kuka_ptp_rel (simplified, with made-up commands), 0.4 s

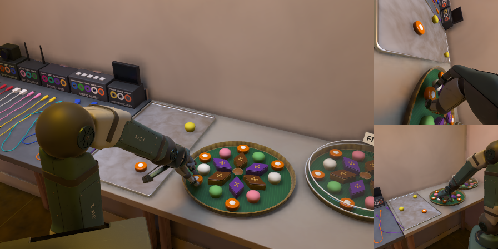R joints 43 -4 139 -1 -43, 370 -303 40, -8 -48 -87, 99 -17 0, 18, tips 16 24 124, 15 69 125, 7 44 68. Torso joints 477. Base. Camera -579 -85 849, 82 -17 -54, -22 -97 -3

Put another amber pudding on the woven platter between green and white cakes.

PTP_REL {A1 0.03, A2 2.05, A3 0.88, A4 -2.92, A5 -0.02}
GRIP(14.3)
SET_thumb({thumb_x 0.0, thumb_y -1.2, thumb_z 0.5})
SET_index({index_x -0.2, index_y 1.1, index_z 0.6})
